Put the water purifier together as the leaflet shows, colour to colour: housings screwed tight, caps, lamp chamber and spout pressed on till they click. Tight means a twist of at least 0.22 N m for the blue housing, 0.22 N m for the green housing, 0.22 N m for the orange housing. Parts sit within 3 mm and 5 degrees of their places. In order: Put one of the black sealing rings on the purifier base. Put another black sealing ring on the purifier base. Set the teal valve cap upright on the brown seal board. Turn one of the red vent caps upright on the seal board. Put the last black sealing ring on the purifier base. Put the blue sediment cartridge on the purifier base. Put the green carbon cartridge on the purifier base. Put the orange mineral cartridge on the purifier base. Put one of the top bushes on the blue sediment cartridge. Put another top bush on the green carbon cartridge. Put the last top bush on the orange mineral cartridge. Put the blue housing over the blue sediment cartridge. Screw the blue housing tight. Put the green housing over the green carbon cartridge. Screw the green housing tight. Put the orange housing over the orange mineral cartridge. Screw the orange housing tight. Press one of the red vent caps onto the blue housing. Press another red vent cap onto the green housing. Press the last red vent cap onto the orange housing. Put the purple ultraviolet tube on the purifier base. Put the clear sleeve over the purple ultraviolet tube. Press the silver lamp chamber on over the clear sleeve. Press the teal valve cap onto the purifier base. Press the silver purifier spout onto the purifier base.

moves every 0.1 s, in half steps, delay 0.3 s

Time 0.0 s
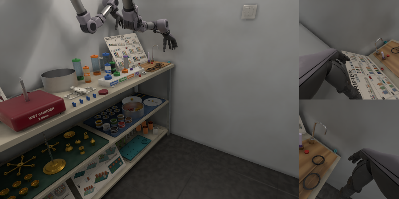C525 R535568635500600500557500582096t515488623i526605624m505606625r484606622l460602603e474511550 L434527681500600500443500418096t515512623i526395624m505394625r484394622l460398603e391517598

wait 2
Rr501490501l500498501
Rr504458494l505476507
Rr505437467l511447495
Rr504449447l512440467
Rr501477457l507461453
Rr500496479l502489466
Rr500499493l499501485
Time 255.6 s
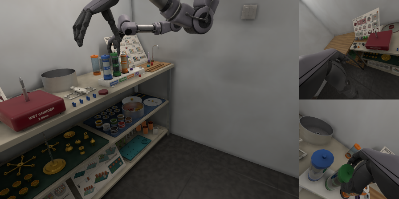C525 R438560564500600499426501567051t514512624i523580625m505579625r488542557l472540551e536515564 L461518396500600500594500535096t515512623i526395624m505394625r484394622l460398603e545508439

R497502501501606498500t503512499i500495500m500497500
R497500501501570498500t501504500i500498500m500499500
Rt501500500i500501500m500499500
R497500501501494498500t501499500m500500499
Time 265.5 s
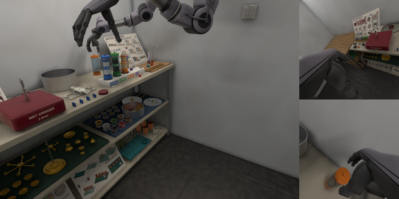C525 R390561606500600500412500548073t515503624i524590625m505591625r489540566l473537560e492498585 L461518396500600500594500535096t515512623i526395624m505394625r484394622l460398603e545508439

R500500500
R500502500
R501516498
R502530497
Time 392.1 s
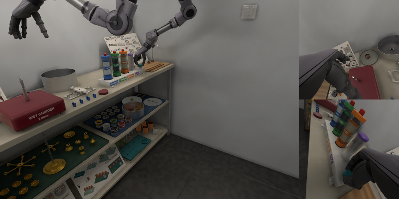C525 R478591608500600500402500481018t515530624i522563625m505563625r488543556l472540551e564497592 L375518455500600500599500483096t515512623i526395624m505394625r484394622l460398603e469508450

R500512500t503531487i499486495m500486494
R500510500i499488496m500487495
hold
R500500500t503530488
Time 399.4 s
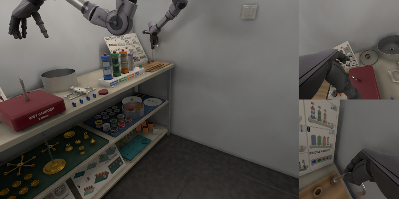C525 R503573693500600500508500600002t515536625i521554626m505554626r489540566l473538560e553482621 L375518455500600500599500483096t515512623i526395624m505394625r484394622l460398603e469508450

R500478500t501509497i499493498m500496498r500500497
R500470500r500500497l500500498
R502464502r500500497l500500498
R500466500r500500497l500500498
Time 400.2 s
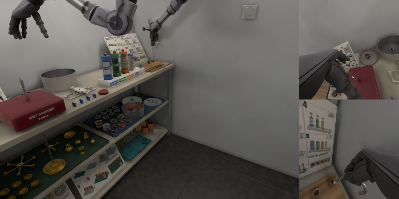C525 R504565693500600501508499600000t515538624i521553626m505554625r489540560l473538555e557471627 L375518455500600500599500483096t515512623i526395624m505394625r484394622l460398603e469508450

R498498498
R489494479r500501499l500501499
R479488457
R466488434
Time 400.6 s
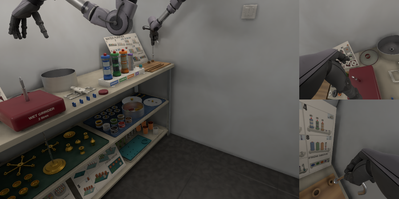C525 R503564693500600500508500600000t515538624i521553626m505554625r488541558l473539553e557469627 L375518455500600500599500483096t515512623i526395624m505394625r484394622l460398603e469508450

R457490417
R454492407498502500500t502511497i499493497m500495498r500501499l500501499
R452492403t502512496i499492497
R450492401
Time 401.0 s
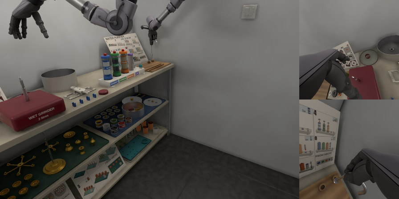C525 R499562685500600501508499600000t515538624i521553626m505554625r488542557l472539552e558468628 L375518455500600500599500483096t515512623i526395624m505394625r484394622l460398603e469508450

R450494401
R450494403m500495497
R450494401500502500500
R450494401
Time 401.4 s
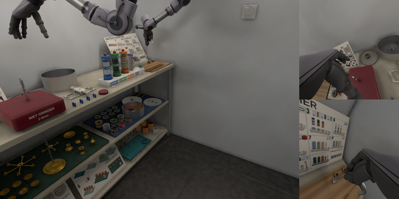C525 R489560664500600500509500600000t515538624i521552626m505554625r488543556l472540551e560478620 L375518455500600500599500483096t515512623i526395624m505394625r484394622l460398603e469508451

R450494401
R450492401
R450492403
R454496407t502510497i499493498m500496499
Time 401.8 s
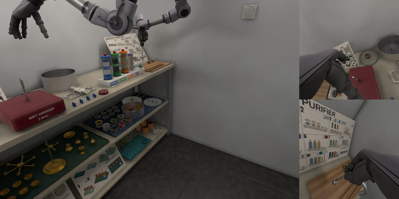C525 R479559644500600500510500600000t515538624i521552626m505553625r488543556l472540551e556497601 L375518455500600500599500483096t515512623i526395624m505394625r484394622l460398603e469508451

R457498415t502511496m500495498
R470504438t501512496i499492497
R478510459t501508497i500494497m500496498
R489508479i500495498
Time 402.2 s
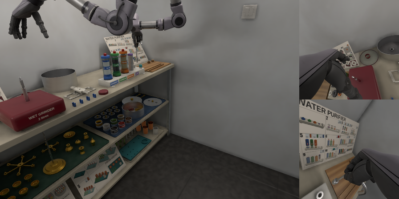C525 R469557623500600500510500600000t515538624i521552626m505554625r488543556l472540551e545511576 L375518455500600500599500483096t515512623i526395624m505394625r484394622l460398603e469508451

hold
Rm500497498
hold
R500502500
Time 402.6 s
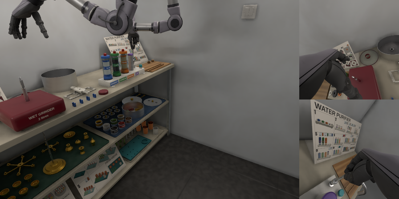C525 R464559613501600500510500600000t515538624i521552626m505553625r488543556l472540551e539514563 L375518455500600500599500483096t515512623i526395624m505394625r484394622l460398603e469508451

R500504498504498498500
R498508494508496496500
R499508490506496498500
R498508494504498500500
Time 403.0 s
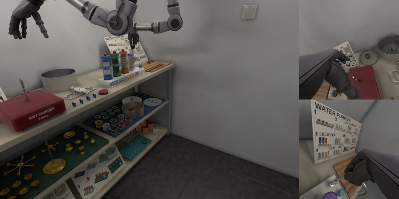C525 R464559613500600500510500600000t515538624i521552626m505554625r488543556l472540551e539514563 L375518455500600500599500483096t515512623i526395624m505394625r484394622l460398603e469508450

R502506500
R500506500
R500504500
R500504500
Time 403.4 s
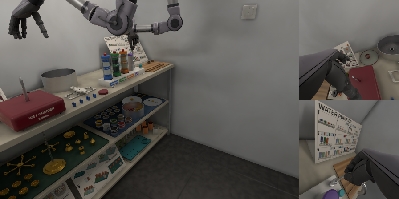C525 R463560612502600505507495600000t515538624i521552626m505554625r488543556l472540551e539514560 L375518455500600500599500483096t515512623i526395624m505394625r484394622l460398603e469508450

R500504500
R500504500
R500504500
R500508500
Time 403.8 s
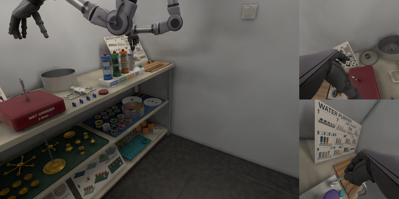C525 R463561612502600505507495600000t515538624i521552626m505554625r488543556l472540551e539514559 L375518455500600500599500483096t515512623i526395624m505394625r484394622l460398603e469508450

R500510500
R500510500
hold
hold
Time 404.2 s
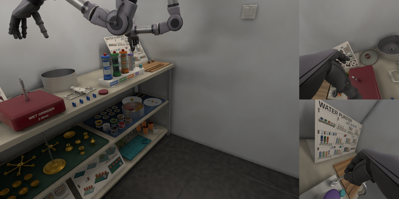C525 R464562612502600505507495600000t515538624i521552626m505554625r488543556l472540551e539514559 L375518455500600500599500483096t515512623i526395624m505394625r484394622l460398603e469508450

hold
R500502500t501513496i499492497m500494498r500500501l500499501
R500506500t501520492i499488495m500491495
R500510500t502522492i499487495m500490495
R500510500r500500499l500501499
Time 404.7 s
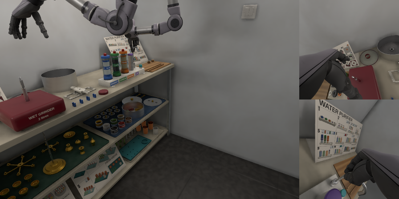C525 R464564612502600505508495600000t515538624i521552626m505554625r488543556l472540551e539514559 L375518455500600500599500483096t515512623i526395624m505394625r484394622l460398603e469508450

R500512500
R500516500t503524489i499487494m500489494
Rt503527487i499486493m500487493
R502514498t504530485i499486493m500486493
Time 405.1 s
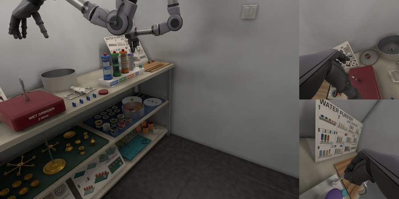C525 R463565612502600505507495600000t515539624i521551626m505553625r488543557l472540552e539514559 L375518455500600500599500483096t515512623i526395624m505394625r484394622l460398603e469508450

R500500498i499485493
hold
Rt503529486m500485491
hold
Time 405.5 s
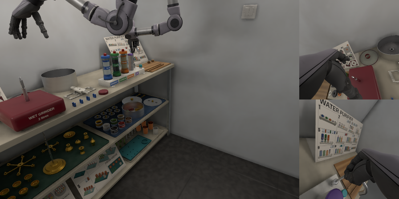C525 R463566613502600505508495600000t515539624i521549625m505553625r488543556l472541551e539514559 L375518455500600500599500483096t515512623i526395624m505394625r484394622l460398603e469508450

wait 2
R502502502t501515494i499493497m500492496
Rt500499500i500501500m500499500
Rm500501500
R502502500
Rt500501500i500501500m500502500
Rt500500499
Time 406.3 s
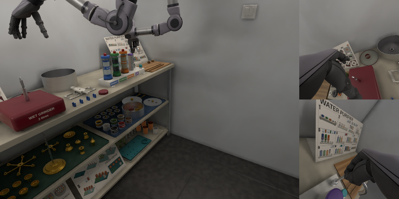C525 R463565612502600505508495600000t515538624i521550625m505553625r488543556l472541551e539514559 L375518455500600500599500483096t515512623i526395624m505394625r484394622l460398603e469508450

Rt500496500i501506500m500505500
Rt500491500i501512500m500510500r500498505l500498504
Rt500488500i502517500m500513500r500497506l500499504
Rt500490500i502517500m500510500r500497507l500499504
Rt500495500i501509500m500505500r500499506l500499504
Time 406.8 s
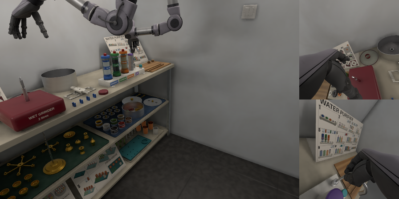C525 R463566612501600505507495600003t515536624i521552625m505557625r488543556l472541551e539514559 L375518455500600500599500483096t515512623i526395624m505394625r484394622l460398603e469508450

Ri500502500l500499504
R500486500l500499503
R500462500l500499502
R508438506
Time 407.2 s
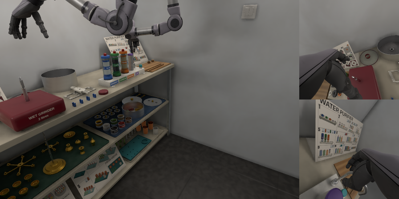C525 R464566612502600505508495600031t515524624i523571625m505569625r489539563l473539556e539514559 L375518455500600500599500483096t515512623i526395624m505394625r484394622l460398603e469508450

R519426515
R544432531
R569458548
R587480559
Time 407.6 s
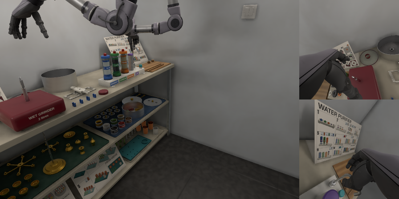C525 R464559613501600505508495600030t515524624i522569625m505569625r489540566l473537559e540514560 L375518455500600500599500483096t515512623i526395624m505394625r484394622l460398603e469508450

R590492562
R583496557
R571496548
R548498533
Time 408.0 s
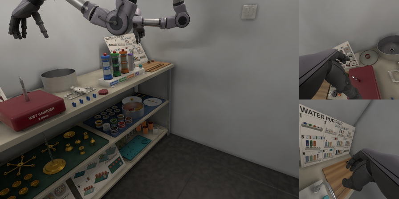C525 R477549622501600505508495600030t515524624i522569625m505570625r489540566l473537559e554508576 L375518455500600500599500483096t515512623i526395624m505394625r484394622l460398603e469508450

R521500515
hold
hold
hold
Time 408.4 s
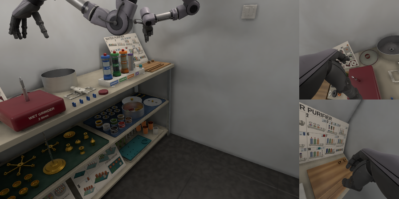C525 R492548632501600505507495600030t515524624i522569625m505570625r489540566l473537559e571489598 L375518455500600500599500483096t515512623i526395624m505394625r484394622l460398603e469508450

hold
hold
hold
hold
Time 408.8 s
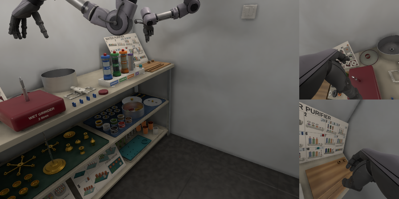C525 R492548632502600505507495600030t515524624i522569625m505570625r489540566l473537559e571488600 L375518455500600500599500483096t515512623i526395624m505394625r484394622l460398603e469508450

hold
hold
hold
hold
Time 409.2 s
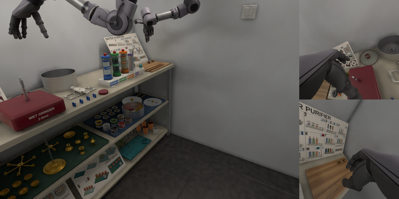C525 R492548632502600505508495600030t515524624i522569625m505570625r489540566l473537559e571488600 L375518455500600500599500483096t515512623i526395624m505394625r484394622l460398603e469508450

hold
hold
hold
hold
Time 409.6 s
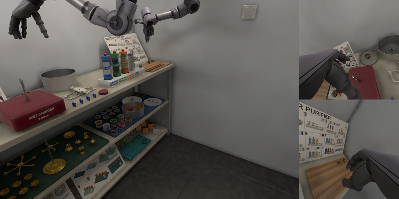C525 R492548632502600505508495600030t515524624i522569625m505570625r489540566l473537559e571488600 L375518455500600500599500483096t515512623i526395624m505394625r484394622l460398603e469508450

done
